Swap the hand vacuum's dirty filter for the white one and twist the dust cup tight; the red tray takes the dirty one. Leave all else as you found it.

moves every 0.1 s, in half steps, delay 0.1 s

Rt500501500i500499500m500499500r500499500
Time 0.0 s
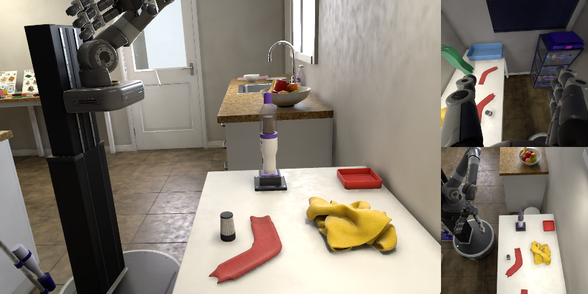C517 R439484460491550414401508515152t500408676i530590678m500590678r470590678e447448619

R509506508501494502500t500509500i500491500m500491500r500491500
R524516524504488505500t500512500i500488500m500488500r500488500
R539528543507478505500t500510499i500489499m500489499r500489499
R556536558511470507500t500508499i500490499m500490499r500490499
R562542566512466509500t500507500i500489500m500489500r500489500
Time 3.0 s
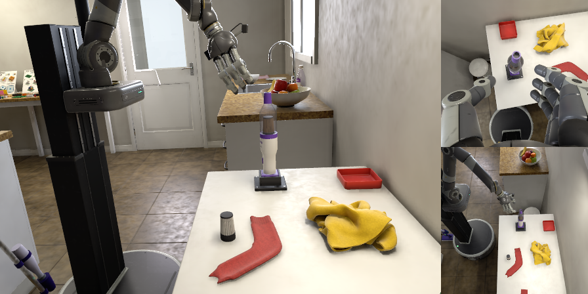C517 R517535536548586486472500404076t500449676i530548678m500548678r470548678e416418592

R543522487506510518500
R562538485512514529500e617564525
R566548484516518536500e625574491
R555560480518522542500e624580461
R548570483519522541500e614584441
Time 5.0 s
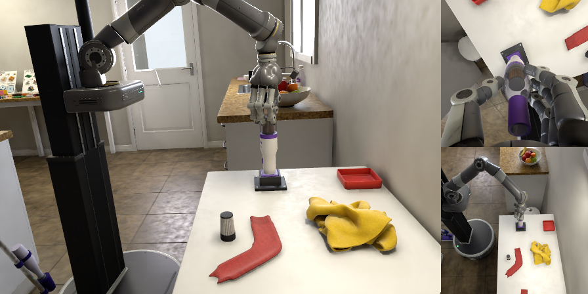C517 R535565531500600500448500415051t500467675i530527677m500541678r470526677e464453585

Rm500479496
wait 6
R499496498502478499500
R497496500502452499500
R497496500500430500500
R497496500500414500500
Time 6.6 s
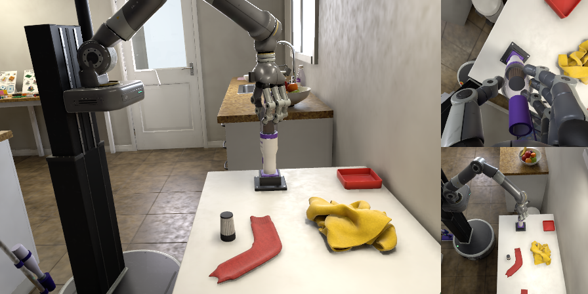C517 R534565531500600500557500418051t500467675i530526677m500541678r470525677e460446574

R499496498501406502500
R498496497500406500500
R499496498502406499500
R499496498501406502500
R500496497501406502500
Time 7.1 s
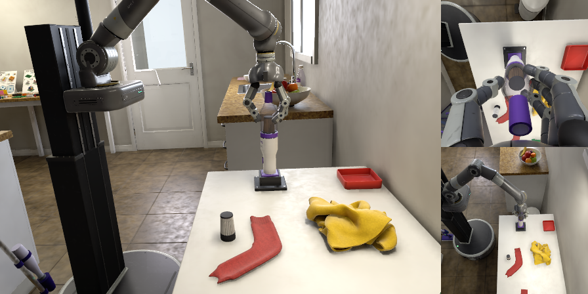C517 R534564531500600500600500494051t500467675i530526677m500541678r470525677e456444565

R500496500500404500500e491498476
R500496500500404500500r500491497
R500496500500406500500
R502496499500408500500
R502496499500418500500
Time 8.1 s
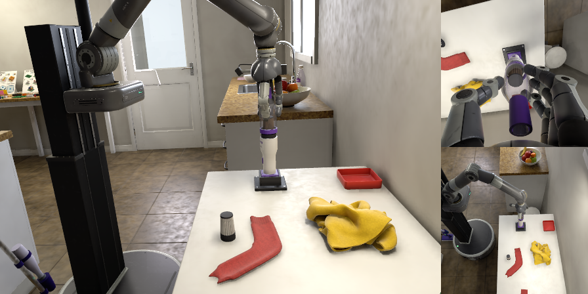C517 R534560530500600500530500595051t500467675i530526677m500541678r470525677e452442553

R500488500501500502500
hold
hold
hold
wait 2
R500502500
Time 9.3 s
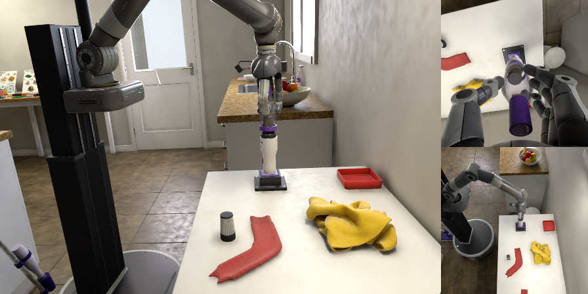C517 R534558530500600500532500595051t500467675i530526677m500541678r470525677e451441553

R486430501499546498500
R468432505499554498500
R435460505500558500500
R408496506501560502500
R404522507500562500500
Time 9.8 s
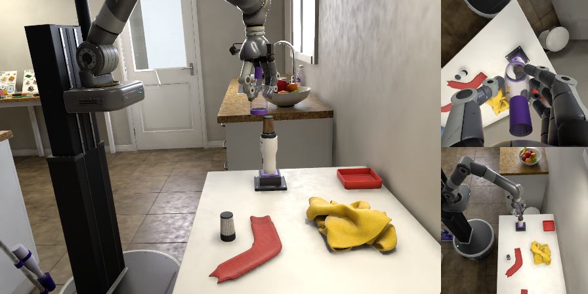C517 R524545531501600500573500569051t500467675i530526677m500541678r470525677e441432559

R415536506500564500500
R434552506503564500500
R451566503501564502500
R463574501500564500500
R472576504500564500500e532516515
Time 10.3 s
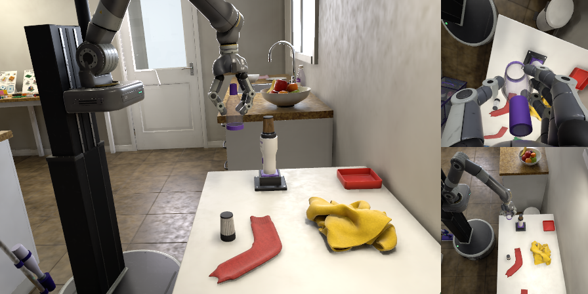C517 R505558532501600500599499514051t500467675i530526677m500541678r470525677e434426563

R478578502500564500500
R484580502499564498500
R486584501499564498500
R488586501500562497500
R493592501500562497500
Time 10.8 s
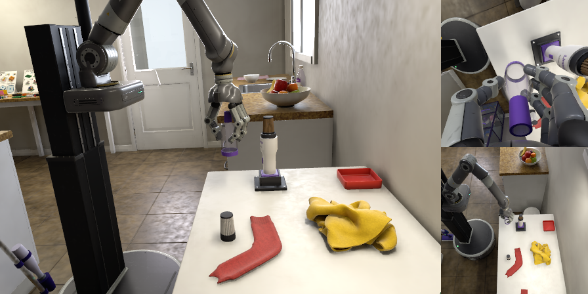C517 R499581533501600499588499453051t500467675i530526677m500541678r470525677e445433566

R494598499499562498500
R496594501499554498500
R498584501500540497500
R500562500500522497500
R500538500
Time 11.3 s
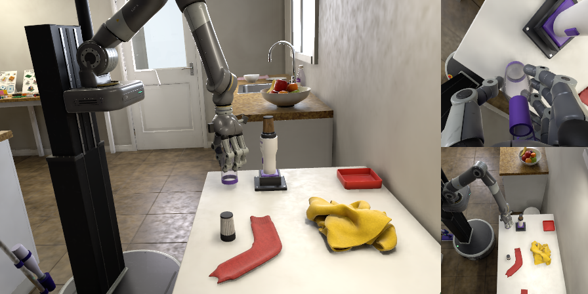C517 R498606533501600498556498417051t500467675i530526677m500541678r470525677e461449565

R501516502
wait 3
Rt500513497i500495499m500489498r500495499
Rt500501500i500499500m500499500r500499500
Rt500499500i500501500m500501500r500501500
Rt500498500i500503500m500502500r500503500
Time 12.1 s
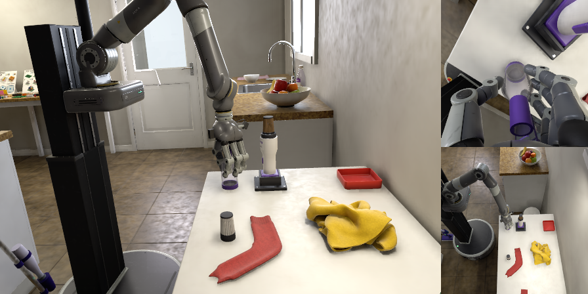C517 R498609533501600498555498417054t500465675i530527678m500543678r470526677e463452564

Rt500497500i500504500m500503500r500504500
Rt500492500i500513500m500508500r500513500
Rt500489500i500518500m500510500r500519500
Rt500491500i500513500m500505499r500514500
Rt500495500i500506500m500499499r500506500
Rm500495500
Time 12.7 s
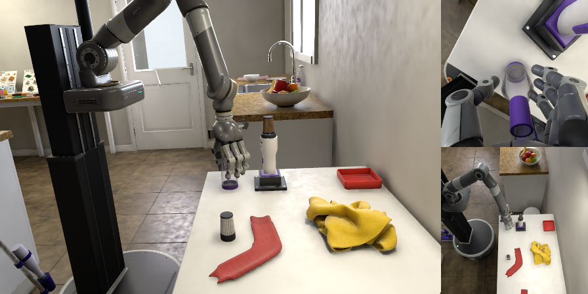C517 R498610533502600498555497417073t500456675i530543678m500552678r470544678e463452563

Rm500494500
hold
Rm500497500
hold
hold
R498480501t500495500i500504500m500504500r500504500
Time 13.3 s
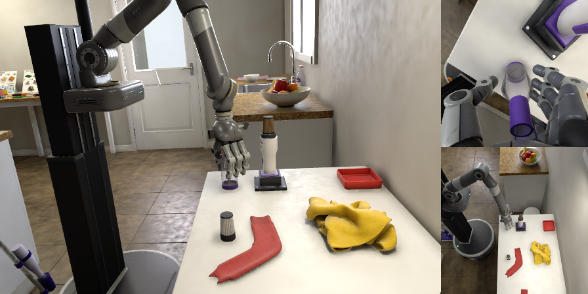C517 R498609533502600498555497417067t500454675i530544678m500545678r470545678e463452563

R498456501t500504500i500496500m500496500r500496500
R500432500
R502416499502504499500i500490500m500490500r500490500
R504406499503516490500t500505500i500495500m500495500r500495500
R509404498504528479500t500504500i500495500m500495500r500496500
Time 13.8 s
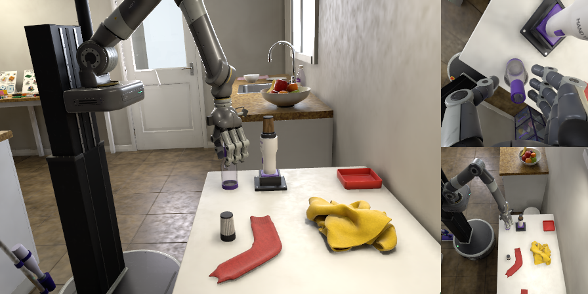C517 R499596533503600498554497416061t500457675i530540678m500540678r470540678e456443567

R522408498507536469500t500504500r500497500
R534416498507542467500t500505500i500497500m500497500r500497500
R549428497508544465500t500502500i500499500m500499500r500499500
R558440500508544465500t500505500i500497500m500497500r500498500
R557454498505538468500t500500501i500501500m500501500r500500501
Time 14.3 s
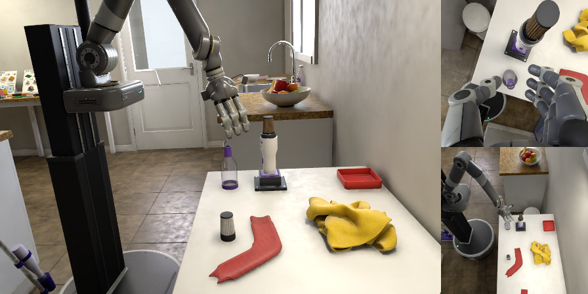C517 R507571533530595498520492402050t500462676i530535678m500535678r470536678e436427566

R553466499505532473500t500499500m500501500
R547472499504528476500r500501500
R540478499504520482500t500499500
R527484499501514489500
R523486500501510492500
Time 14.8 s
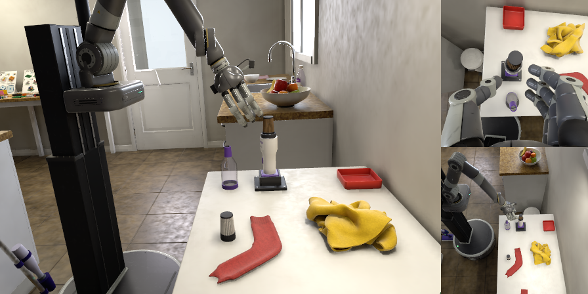C517 R521562532549586490489495401050t500462676i530536678m500536678r470536678e430424559

R523486500501508492500e483504442
R522486498503510490500e481508434
R522486496503510490500e484508447
R526486500503510490500e493508465
R531482504503510490500e499506476
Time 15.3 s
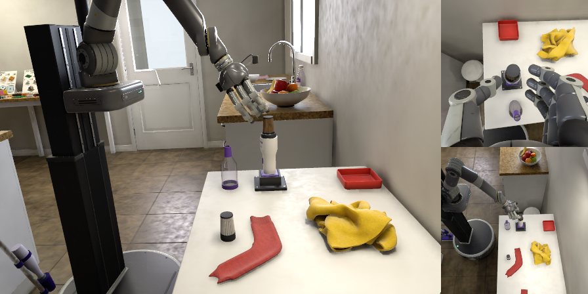C517 R527559531555582486479497402051t500462676i530536678m500536678r470536678e426425548

R533480500500510490500
R522488498499508493500
hold
hold
hold
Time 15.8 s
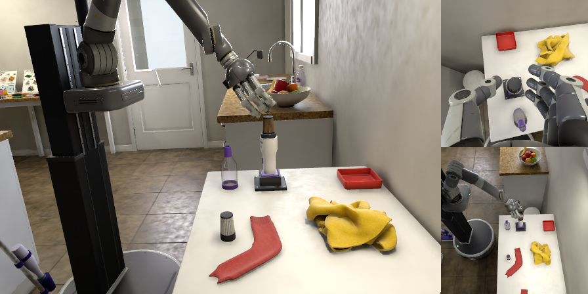C517 R533555532559579482471500404051t500462676i530536678m500536678r470536678e427427544

R500514500
R500530500
R500544497
R502548499
R500542500
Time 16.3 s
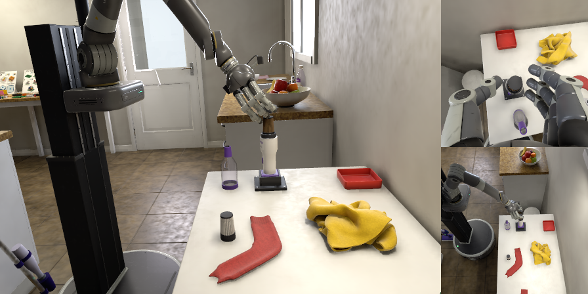C517 R533561531559579482471500404051t500462676i530536678m500536678r470536678e429430538

R501532502
R500516500
hold
hold
Rt500504500i500496500m500496500r500496500
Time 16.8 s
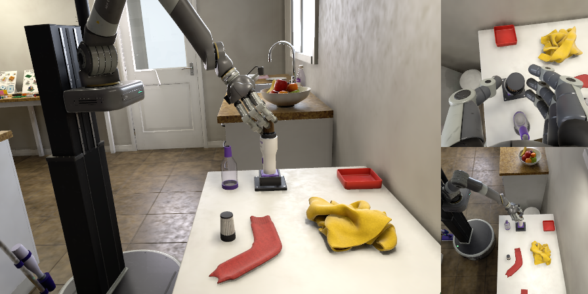C517 R533568531559579482471500404051t500462676i530536678m500536678r470536678e433436532

Rt500512500i500489500m500488500r500488500
Rt500512500i500489500r500488500
Rt500502500i500499500m500499500r500499500
Rt500505498i500498499m500498499r500498499
Rt500509497i500497499m500495499r500497499
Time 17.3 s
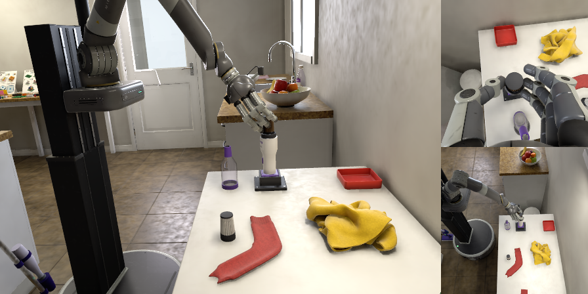C517 R533568531559579482471500404033t500471676i530527678m500527678r470526678e433436532

Rt500512497i500493499m500493499r500493499
Rm500492498r500495499
Rm500490497r500496499
Ri500497500m500488497
Rt500507498r500498500
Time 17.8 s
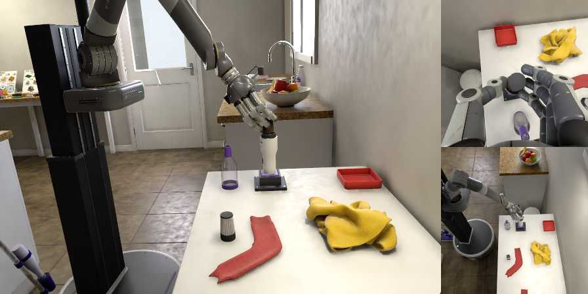C517 R533568531559579482471500404030t500476675i530520677m500529679r470520676e433436532

R500498500m500487497
R500488500t500508498
R500478500
R498472501t500507498m500488497r500499500
R498472501t500506498i500501500m500490497
R500482500t500505499m500490498
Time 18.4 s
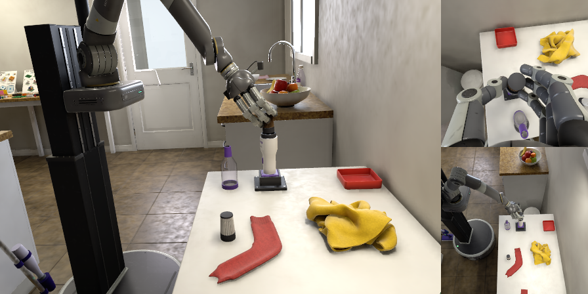C517 R533563532559578482472500404030t500476675i530519677m500529679r470519677e431433536

Rm500491498r500501500
Rt500504499i500501500m500490497
Rt500504499m500491498
R502498499t500503499r500501500
R510482500i500501500m500490497
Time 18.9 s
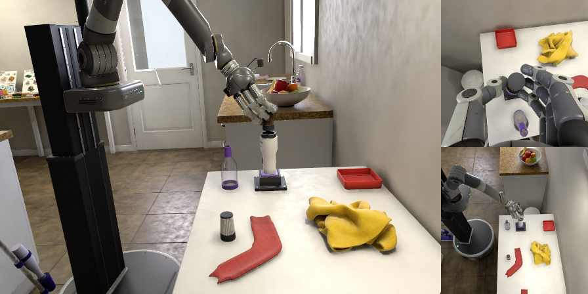C517 R533562531559579482471500404030t500475675i530521677m500529679r470520677e430431538

R526466497
R558480496500498500500t500505498e528504536
R589506494t500507498i500499500r500499500e561530523
R602532491501498502500t500508498m500490498e579550509
R601544492500498500500t500509498i500498500r500498500
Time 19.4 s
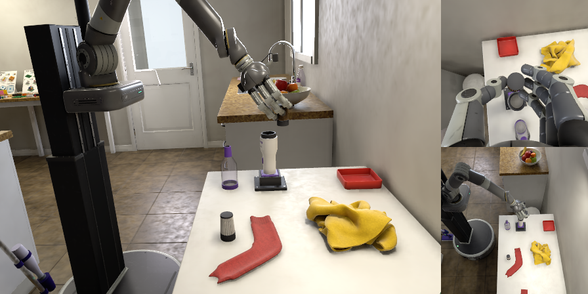C517 R548559530559579483473500404030t500474675i530521677m500528678r470520677e437432545

R596550493499498498500t500508498m500489497
R597554490499498498500t500507498m500490497
R597558490500498500500t500504499i500501500r500501500
R594560490500498500500t500503499m500491497
R591560490500498497500t500502500i500502501m500492498r500502501
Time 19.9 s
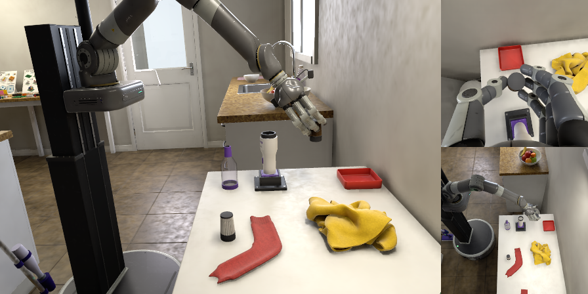C517 R575575528559580485475500403030t500475676i530520677m500528679r470520677e456454538

R592562491499496496500i500502501
R589564491t500503499
R585564492t500503499r500501500
R573560493500498497500i500501500m500494499
R561556493t500503499r500501500
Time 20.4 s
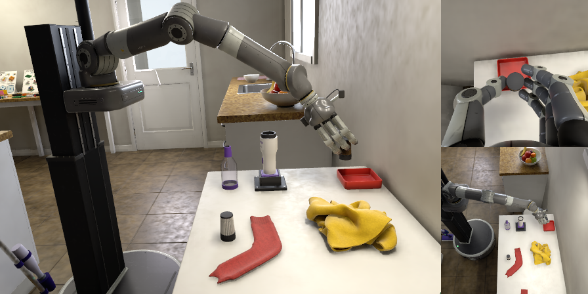C517 R599592527559579486478500403031t500473676i530522678m500527679r470521678e470487533

R549556492
R532564495
R513566494
R503552495m500493498
R501532494t500504499
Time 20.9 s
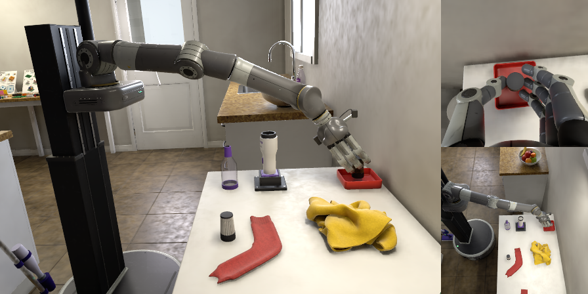C517 R608609525560579487478500402031t500473676i530522678m500527679r470522678e475516540

R500514500
R500504500
Rm500494498
hold
Rt500503499m500496499
Rt500501500m500499500
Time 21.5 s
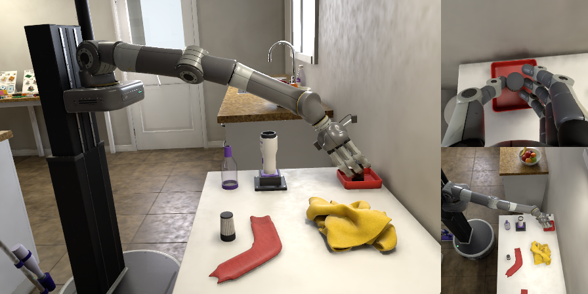C517 R608612525560578487478500402030t500473676i530522678m500527678r470522678e475520541

Rt500499500i500501500m500501500r500501500
Rt500497500i500503500m500502500r500503500
Rt500496500i500504500m500503500r500504500
Rt500495500i500505500m500504500r500506500
Rt500494499i500507500m500505499r500508500
Ri500506500m500502499
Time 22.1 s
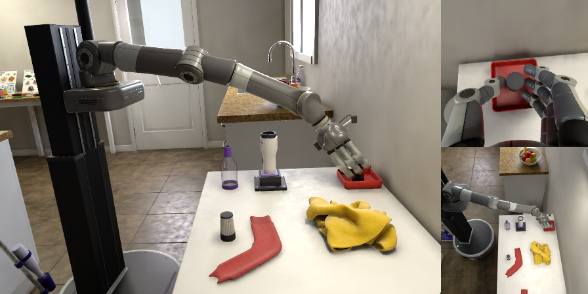C517 R608612525560579487478500402039t500469676i530527678m500531679r470527678e475520541

hold
Rt500499500
hold
hold
R500478500t500497500i500504500m500503500r500503500
R496454498
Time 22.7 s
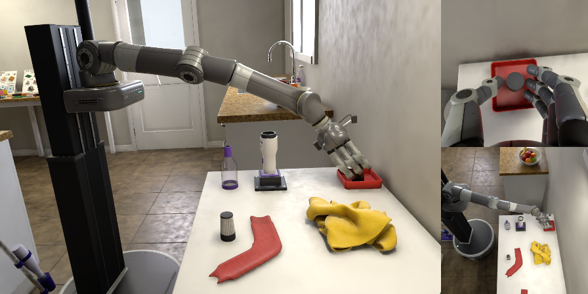C517 R608611525560579487478500402044t500465676i530532678m500533678r470532678e475520541

R479436486501502502500r500503500
R457438471501506504500
R436450454502508506500
R420468446504510505500
R413480441505512506500e462412461
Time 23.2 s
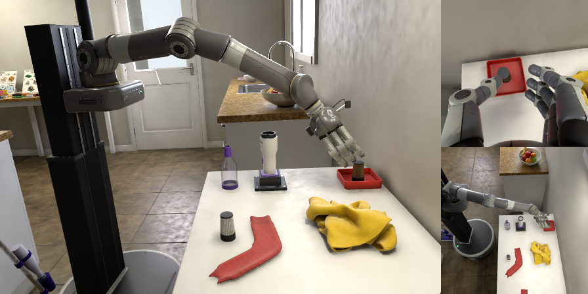C517 R597597518558580484473501404050t500462676i530536678m500535678r470536678e471498531

R413484441503514508500e462426468
R413488441503514508500e461436470
R412490440505514509500
R412490440505514509500
R413494441503514508500
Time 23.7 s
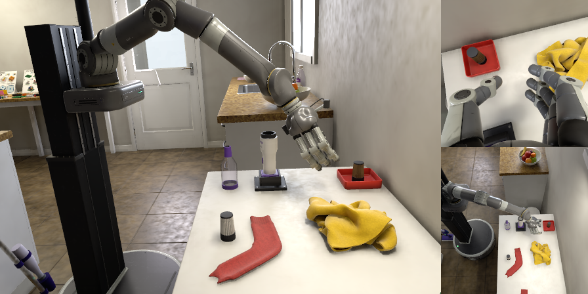C517 R573593501552583480461502408050t500462676i530536678m500536678r470536678e460477522

R414496443503516508500
R415496440505516509500
R415494440505516509500
R413496441506516508500
R414498443505516506500
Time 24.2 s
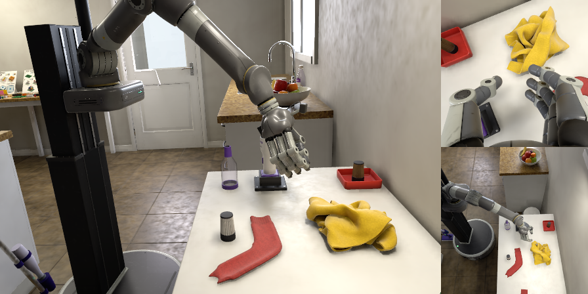C517 R549591485543587476447502415050t500462676i530536678m500536678r470536678e448466515

R415498440503516508500
R415500440505516509500
R415500440505516509500
R413502441503514508500
R416504441502514506500
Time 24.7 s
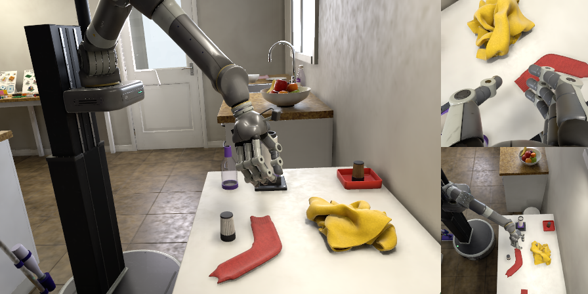C517 R525591468533591474435502424050t500462676i530536678m500536678r470536678e436460508

R416506441504514505500
R416510441505512506500
R417516443502510506500
R425524450502510506500
R447528465502508503500
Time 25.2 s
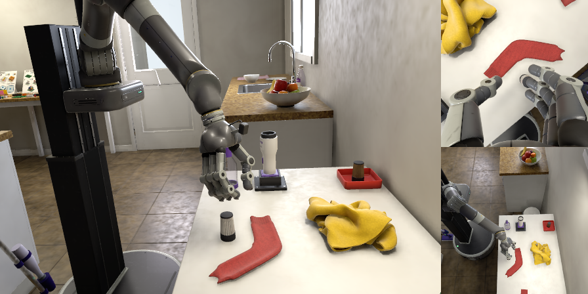C517 R501594453526593473427500432050t500462676i530536678m500536678r470536678e423458501

R470528478501504502500
R487518490
hold
hold
hold
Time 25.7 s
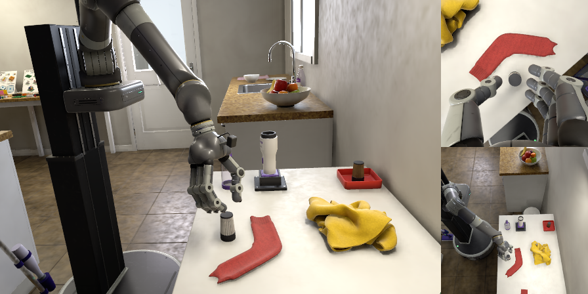C517 R495599449524593473425500434050t500462676i530536678m500536678r470536678e419461498

hold
R500514500
R501530502e521516501
R503544500e528524501
R503550500
R500542500
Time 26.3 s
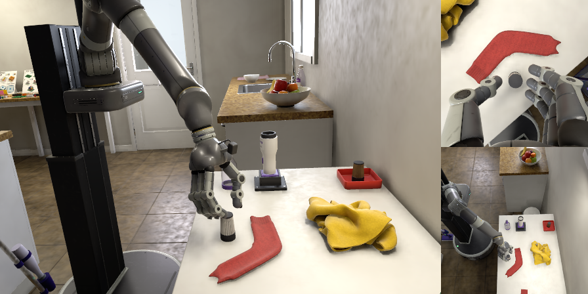C517 R496605449524593473425500434050t500462676i530536678m500536678r470536678e423465497

R497530500
R498516501
hold
hold
Rt500504500i500496500m500496500r500496500
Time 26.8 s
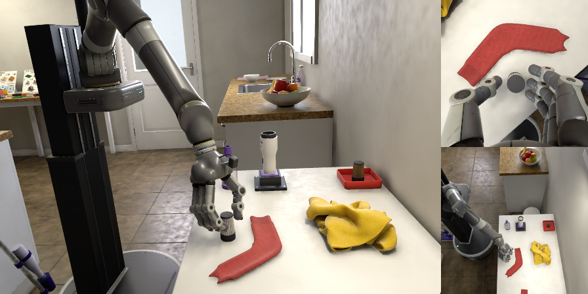C517 R496612449524593473425500434050t500462676i530536678m500536678r470536678e427469497

Rt500512500i500489500m500488500r500488500
Ri500489500
Rt500502500i500499500m500499500r500499500
Rt500505498i500498499m500498499r500499499
Rt500508497i500497499m500495498r500497499
